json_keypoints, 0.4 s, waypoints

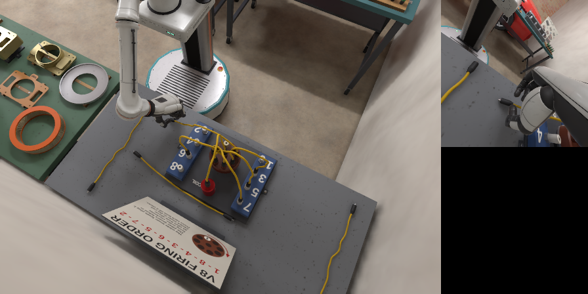R 556 339 41, 4 20 -98, -98 20 0, 13, tips 24 42 155, 25 91 156, 9 62 106, -14 57 94, -30 55 85. Base. Camera 953 801 1129, -32 -18 -93, -47 88 -1
{"arm": {"points": [551.3, 314.7, 158.5, 572.1, 335.4, 41.0, 540.0, 341.8, 41.0], "thumb": [24.2, 42.4, 154.9], "index": [24.7, 91.0, 156.4], "middle": [9.1, 61.9, 105.6], "ring": [-13.9, 56.9, 93.5], "little": [-30.1, 55.3, 84.9]}, "base": [0.0, 0.0, 0.000]}

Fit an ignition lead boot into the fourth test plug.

{"arm": {"points": [552.8, 313.4, 128.5, 573.7, 338.6, 12.0, 542.4, 344.3, 11.9], "thumb": [24.4, 42.7, 154.6], "index": [24.7, 90.7, 156.3], "middle": [8.8, 62.1, 105.1], "ring": [-13.9, 57.0, 93.7], "little": [-29.8, 55.5, 84.3]}, "base": [0.1, -0.1, 0.000]}
